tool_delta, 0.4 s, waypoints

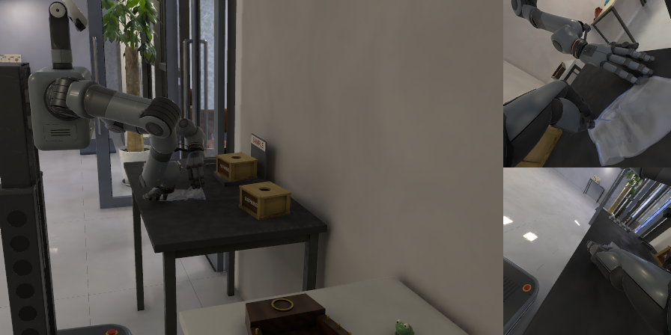R -337 653 1708, -9 100 2, -29 -5 96, 28, tips 58 103 74, 33 143 96, 6 153 101, -22 144 97. L -209 583 1845, 17 97 -17, 0 17 98, 0, tips 16 -39 125, 24 -51 125, 6 -49 125, -13 -48 121. Base. Camera 1460, 1 26 96, 100 -2 0

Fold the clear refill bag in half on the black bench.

R500499502502500500498t500500500i500500501m500495505r500500500 L492495505479511489500t503484495i499508497m500504498r500500500 B500500500
